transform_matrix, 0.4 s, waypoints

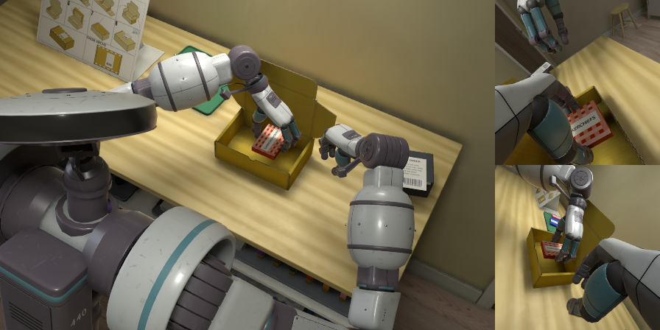R 667 -226 1008, 11 14 -98, 61 77 17, 29, tips 22 33 153, 30 83 155, 6 83 154. L 721 -26 923, -1 0 -100, 0 100 0, 69, tips 22 -9 154, 30 -99 155, 6 -99 154. Base. Camera -307 -491 2206, 55 29 -78, 50 -87 3
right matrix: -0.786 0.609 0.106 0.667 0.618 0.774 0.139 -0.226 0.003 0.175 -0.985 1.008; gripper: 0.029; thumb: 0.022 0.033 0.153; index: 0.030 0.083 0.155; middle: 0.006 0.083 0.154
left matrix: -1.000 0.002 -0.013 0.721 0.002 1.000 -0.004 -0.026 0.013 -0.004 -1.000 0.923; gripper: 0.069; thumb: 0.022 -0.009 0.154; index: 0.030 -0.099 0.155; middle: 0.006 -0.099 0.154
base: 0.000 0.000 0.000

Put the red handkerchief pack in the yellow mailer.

right matrix: -0.787 0.608 0.107 0.667 0.617 0.775 0.137 -0.225 0.000 0.174 -0.985 1.008; index: 0.029 0.082 0.154
left matrix: -1.000 0.002 -0.008 0.721 0.003 1.000 -0.011 -0.027 0.008 -0.011 -1.000 0.858; gripper: 0.054; thumb: 0.022 -0.020 0.154; index: 0.030 -0.092 0.154; middle: 0.006 -0.094 0.154
